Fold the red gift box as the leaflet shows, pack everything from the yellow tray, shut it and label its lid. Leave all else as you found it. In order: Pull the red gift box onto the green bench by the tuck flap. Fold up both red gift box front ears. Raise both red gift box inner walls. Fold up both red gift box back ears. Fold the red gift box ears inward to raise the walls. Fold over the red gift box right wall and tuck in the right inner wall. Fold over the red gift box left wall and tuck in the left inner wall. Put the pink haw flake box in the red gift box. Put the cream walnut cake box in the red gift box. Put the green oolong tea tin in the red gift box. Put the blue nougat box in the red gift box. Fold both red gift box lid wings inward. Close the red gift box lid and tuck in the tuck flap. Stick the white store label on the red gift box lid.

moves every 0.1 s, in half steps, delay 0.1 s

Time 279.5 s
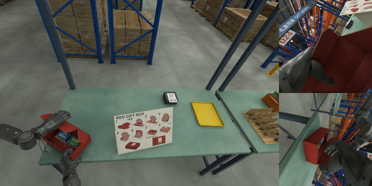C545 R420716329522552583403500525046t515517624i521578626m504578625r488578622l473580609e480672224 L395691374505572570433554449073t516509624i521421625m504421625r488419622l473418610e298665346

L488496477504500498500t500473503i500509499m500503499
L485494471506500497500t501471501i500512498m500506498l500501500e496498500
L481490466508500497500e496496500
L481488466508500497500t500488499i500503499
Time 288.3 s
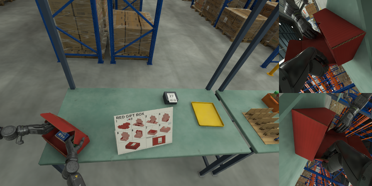C545 R419718358537528588408500539004t510528623i521545624m504548623r487550622l472552609e468699243 L363718384541528587410499543004t513461622i521443625m504443624r487443622l472444610e251680331

R505488487490498505500t504484501i500525501m500524502r499525500l500523500 L485490508490512505500t502524501i500482501m500484501r499476498l499479500
R498480478486496505500t503486501i500522501m501516501r501520499l500519500 L484482502487518507500t502520502m500486501r500484499l500484500
R495474468482496506500t501493501i500515501m501512501r501510499l501513500 L486476497485522510500t501510501r501493500l501492499
R492472465483496508500t501500500i500508500r501503500 L485474495485524512500i500497500m500496500r501500501
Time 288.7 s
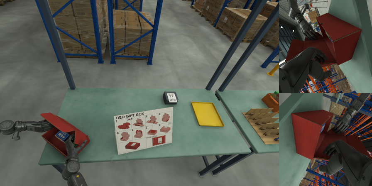C545 R420716354535536586407500537046t514511624i521572625m504572625r487576621l472576609e472693243 L360715384548536580415499552044t515484624i521425626m504425625r487421621l472422610e249673332

R492474465483496508500t501504500 L485474495483522512500
R492474465483496508500t501505500l500501500 L483474496483522512500
R493478473486498505500t500504500 L487480495487518509500
R496488484492498503500
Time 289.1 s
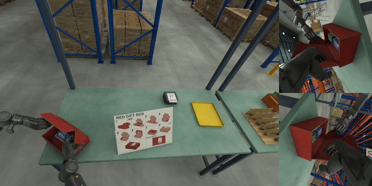C545 R418711347531548582406500535048t515515624i521577625m504577626r488578622l473580609e476683242 L358711383557548567424499565046t515484624i521423626m504423625r488422622l473420609e249659334

hold
hold
hold
hold
hold
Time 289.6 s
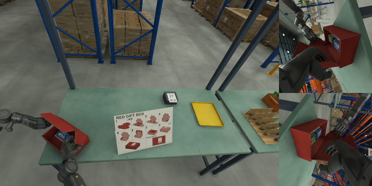C545 R418711346530550581406500534046t515516624i521577625m504577626r488578622l473580609e477680241 L357711383558550565426499567046t515484624i521423626m504423625r488422622l473420609e250656334

L500496496
hold
L498498498
hold
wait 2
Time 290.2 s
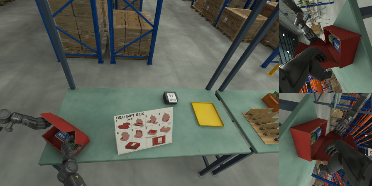C545 R418711346530550581406500534046t515516624i521577625m504577626r488578622l473580609e477680241 L357710383558550565426499567046t515484624i521423626m504423625r488422622l473420609e250656334

R488498505500504500500t500501500m500499500r500497500l500497500 L518496480500496500500t500497500i500501500m500501500r500503500l500503500
R477496510500508500500t501507499i500497500m500498499r500494500l500494500 L537494464500494500500t500490499i500505499m500502499r500507500l500506500
R471490513500512500500t500502500i500498500m500497500r500498500l500499500 L539488470500490500500t500495500i500505500m500505500r500504500
R475486512500514500500t500499500i500493500m500493500r500495500l500496500 L525486488500486500500t500494500i500507500m500507500r500505500l500505500
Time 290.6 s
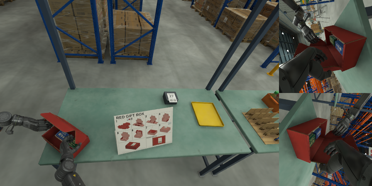C545 R415710348533550580407500538042t515519624i521576625m504576625r488574622l473576609e476683244 L362710378556550566424499565038t515479624i521426625m504424625r488426622l473425609e251655335

R475482516500516500500t500499500i500493500m500493500r500497500 L520482498498486500500t500503501r500505500l500505500
R480478520498514502500t500508500i500498500m500500499 L516480502498486502500i500506500m500506500r500508500l500507500
R486476521498512502500t501518497i499497499m500501499 L515480507498488502500i500505500m500505500r500505500
R494480519498510500500t501519496i499497498 L511484507500490500500i500505500m500505500r500505500l500505500
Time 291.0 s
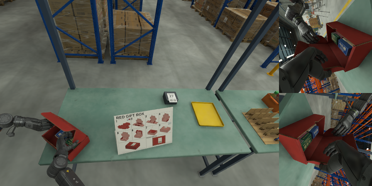C545 R411707351540551576412500547036t516520624i521570625m504571625r488571622l473573609e472689253 L366707379548551571418499557034t516481625i521433625m504432625r488433622l473432609e256648338

R501488508500506500500t501520494i500493498m500497499 L503490506i500505500m500505500r500505500l500505500
R506494497t501517494i500493498 L492494505500498500500i500505500m500505500r500505500l500505500
Rt501517495i500490499m501492499r500498500l500498500 L490496503i500505500m500505500r500505500l500505500
Rt501513496i500492499m501493499r500494500l500494500 Li500505500m500505500r500505500l500505500
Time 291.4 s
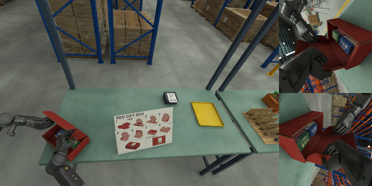C545 R412705353543552574414500551011t517540619i521563623m504569624r488570622l473573609e470690256 L366705381546551572416500554029t516482625i521439625m504438625r488439622l473438609e258645338

Rt500510497i500493499m500493499r500493500l500493500 Li500505500m500505500r500505500l500505500
R498498498t500510496i500493498m500494499r500493500l500492500 Li500506500m500505500r500505500l500505500
Ri500492498r500495500 Li500506500m500505500r500506500l500505500
Rt500510496i499491498m500497500r500496500l500496500 Li500505500m500505500l500504500
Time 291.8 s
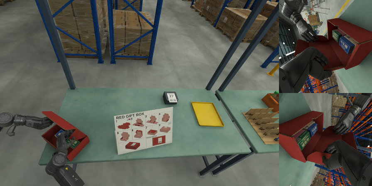C545 R412705353543552574414500550000t517545619i521559623m504560622r488563622l473564609e471690256 L366705381546551572416500554022t516482625i521445626m504445625r488445622l473444609e257645338

Rt500511496i499490497m500497500r500497500l500497500 Lt500490499i500502499m500500499r500505500l500504500
Rt500512495m500497500r500497500l500497500 Lt500481497i500506497m500501499l500503500
Rt501513494i500489496m500497500r500497500l500497500 Lt501472493i499510495m500503498
Rt501514494i500488496m500497500r500497500l500497500 Lt502472490i499511494m501505497
